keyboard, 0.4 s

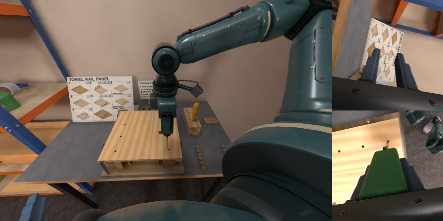R 1 274 279, 1 100 1, 7 0 -100, 42. L -394 430 99, -51 2 86, -2 -100 1, 26. Base. Head -32 38. Camera 541, 0 62 79, 100 0 0

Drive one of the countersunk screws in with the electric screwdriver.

R> r1 s1 x10
